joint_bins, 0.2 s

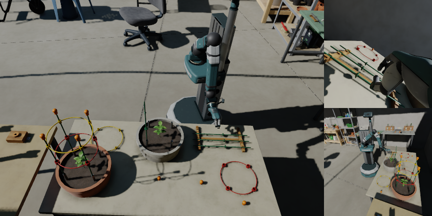R joints -86 44 120 -45 10, 81 585 716, -8 42 -90, 20 89 40, 9, tips 17 30 106, 18 64 108, 6 43 74. Torso joints 485. Base. Camera 664 1487 1911, -15 -69 -71, -98 20 2

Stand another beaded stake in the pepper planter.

126 134 125 125 133 24 128 128 128 128 128 128 128 128 128 128 128 128 128
